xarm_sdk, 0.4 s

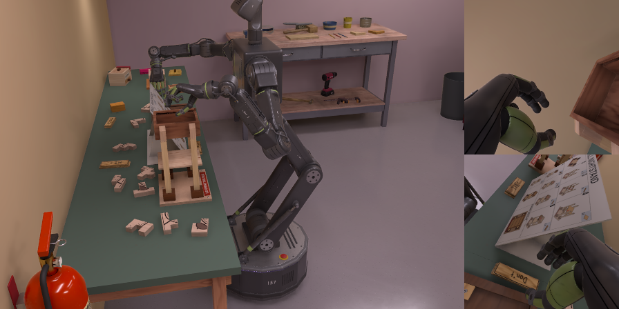R 430 -459 174, -11 0 -99, 12 99 -1, 46, tips 15 16 124, 21 78 125, 4 77 125, -13 78 122, -27 80 110. L 412 388 389, 68 0 -73, -61 55 -57, 33, tips 15 -23 124, 24 -71 125, 6 -71 125, -10 -40 66, -21 -39 59. Base. Camera 462 1921 952, -15 -88 -44, -98 18 -3
right.set_servo_cartesian([430.0, -459.2, 174.2, -179.4, -6.5, 172.9])
right.set_gripper_position(408)
right.move_thumb(14.7, 16.3, 124.5)
right.move_index(20.9, 77.7, 125.1)
right.move_middle(3.6, 77.0, 125.0)
right.move_ring(-12.5, 77.6, 121.6)
right.move_little(-27.4, 79.6, 109.6)
left.set_servo_cartesian([411.5, 387.6, 388.6, -142.3, 22.0, -116.2])
left.set_gripper_position(291)
left.move_thumb(14.7, -23.0, 124.2)
left.move_index(24.0, -70.8, 125.0)
left.move_middle(6.1, -70.8, 125.4)
left.move_ring(-9.7, -40.4, 66.0)
left.move_little(-21.4, -39.3, 59.3)
base.move(0.0, 0.0, 0.0)

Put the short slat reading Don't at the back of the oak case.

right.set_servo_cartesian([428.8, -447.4, 85.6, -180.4, -6.0, 180.9])
right.set_gripper_position(409)
right.move_thumb(14.7, 16.1, 124.5)
right.move_middle(3.6, 77.1, 125.0)
right.move_ring(-12.5, 78.3, 121.6)
right.move_little(-27.3, 79.8, 109.5)
left.set_servo_cartesian([411.7, 387.4, 388.2, -142.3, 22.0, -116.1])
left.set_gripper_position(295)
left.move_thumb(14.7, -22.8, 124.2)
left.move_index(24.0, -71.6, 125.1)
left.move_middle(6.0, -71.1, 125.4)
left.move_little(-21.2, -39.3, 58.8)
